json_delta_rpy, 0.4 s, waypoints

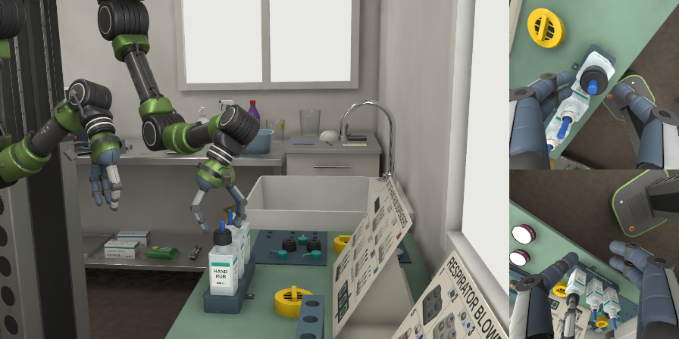R 391 -196 282, 0 0 -100, -91 42 0, 41, tips 0 -30 145, 12 29 147, -12 28 146. L 576 -26 207, 12 -2 -99, -66 -75 -6, 58, tips 0 38 145, 12 -37 146, -12 -37 146. Base. Camera 1266 -1051 592, -49 85 -20, 87 50 -2

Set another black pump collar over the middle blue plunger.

{"right": {"position": {"x": -0.3, "y": 0.2, "z": 0.1}, "rotation": {"roll": -0.1, "pitch": 0.0, "yaw": 0.0}, "thumb": {"thumb_x": 0.0, "thumb_y": 0.3, "thumb_z": -0.1}, "index": {"index_x": 0.0, "index_y": 0.1, "index_z": -0.1}, "middle": {"middle_x": 0.0, "middle_y": 0.1, "middle_z": -0.1}}, "left": {"position": {"x": 18.8, "y": 23.7, "z": 39.3}, "rotation": {"roll": -2.1, "pitch": -2.4, "yaw": 6.9}, "thumb": {"thumb_x": 0.0, "thumb_y": 0.3, "thumb_z": 0.0}, "index": {"index_x": 0.0, "index_y": -0.6, "index_z": 0.0}, "middle": {"middle_x": 0.0, "middle_y": -0.4, "middle_z": 0.0}}, "base": {"forward": 0.1, "left": -0.1, "turn_left": 0.0}}
